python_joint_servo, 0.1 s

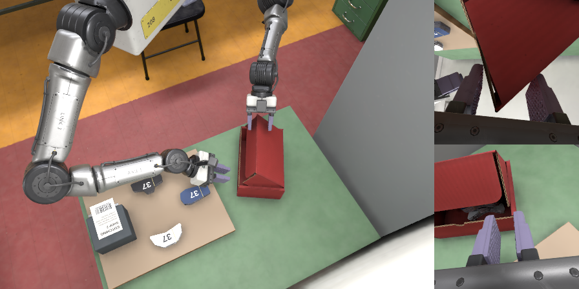R joints 10 63 -52 120 -13 -28 68, 434 -269 174, 79 36 -50, 42 -91 0, 20. L joints 49 25 -82 104 38 -46 15, 459 -58 183, 31 -62 -72, 91 40 5, 56. Torso joints 544. Base. Camera 591 -613 1108, -22 41 -89, 88 47 0
right.servo_j([0.168, 1.101, -0.906, 2.088, -0.222, -0.485, 1.191])
right.gripper.move(0.020)
left.servo_j([0.855, 0.430, -1.438, 1.817, 0.664, -0.806, 0.268])
left.gripper.move(0.056)
torso.move(0.544)
base.move(0.000, 0.000, 0.000)

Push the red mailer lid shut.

right.servo_j([0.168, 1.101, -0.906, 2.088, -0.221, -0.484, 1.190])
left.servo_j([0.833, 0.422, -1.439, 1.822, 0.579, -0.830, 0.289])
